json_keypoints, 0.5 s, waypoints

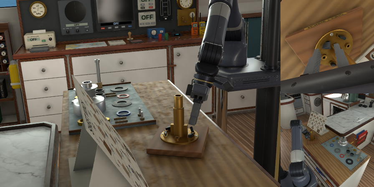R 435 526 926, 34 17 -93, 41 86 30, 33. Base. Camera 786 1547 1368, -17 -94 -30, -98 19 -6
{"arm": {"points": [394.3, 505.3, 1037.4, 423.9, 502.8, 918.2, 445.3, 548.2, 934.2]}, "base": [0.0, 0.0, 0.000]}

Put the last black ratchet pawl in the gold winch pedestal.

{"arm": {"points": [410.6, 460.4, 1026.9, 423.8, 496.7, 910.3, 445.9, 536.3, 937.0]}, "base": [0.0, -0.2, 0.000]}
